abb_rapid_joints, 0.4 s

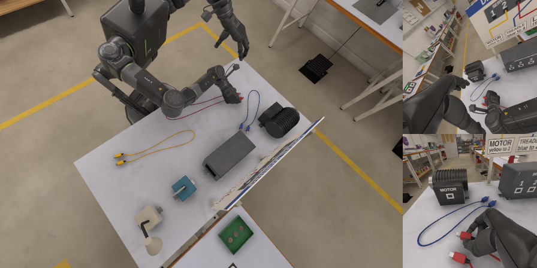R joints 92 10 -98 89 32 -78 147, 621 56 33, 40 47 -78, 73 -68 -4, 2, tips 15 35 124, 16 60 125, 6 44 65, -10 41 57, -21 40 52. L joints 134 19 -83 92 87 -96 73, 497 13 355, 0 0 -100, -100 0 0, 96, tips 15 12 123, 21 -106 124, 4 -106 125, -13 -107 122, -28 -104 102. Torso joints 173. Base. Camera 629 -593 928, -10 36 -93, 88 46 9
T_ROB_R: MoveAbsJ [92.4,10.5,-98.2,88.8,32.0,-77.6,146.8], vmax, fine, tool0;
T_ROB_R: g_MoveTo 1.9;
T_ROB_R: Set_thumb [14.9,35.1,123.9];
T_ROB_R: Set_index [15.6,59.7,124.9];
T_ROB_R: Set_middle [6.4,44.2,65.2];
T_ROB_R: Set_ring [-9.7,40.8,57.3];
T_ROB_R: Set_little [-21.5,40.5,52.2];
T_ROB_L: MoveAbsJ [134.1,18.6,-83.0,91.7,87.2,-96.2,72.7], vmax, fine, tool0;
T_ROB_L: g_MoveTo 96.0;
T_ROB_L: Set_thumb [15.1,12.0,123.1];
T_ROB_L: Set_index [21.1,-105.7,124.2];
T_ROB_L: Set_middle [4.0,-106.2,125.3];
T_ROB_L: Set_ring [-12.5,-106.9,121.5];
T_ROB_L: Set_little [-28.1,-104.4,102.2];
Set_torso [173.1];
Set_base [0.0,0.0,0.0];

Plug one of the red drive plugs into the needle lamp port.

T_ROB_R: MoveAbsJ [91.6,19.2,-85.7,94.4,44.1,-76.1,155.3], vmax, fine, tool0;
T_ROB_R: g_MoveTo 0.0;
T_ROB_R: Set_thumb [16.1,48.7,119.2];
T_ROB_R: Set_index [17.7,46.6,120.1];
T_ROB_R: Set_middle [6.4,45.2,62.5];
T_ROB_R: Set_ring [-9.8,41.1,56.6];
T_ROB_R: Set_little [-21.4,41.0,50.9];
T_ROB_L: MoveAbsJ [134.0,18.7,-83.0,91.8,87.2,-96.1,72.8], vmax, fine, tool0;
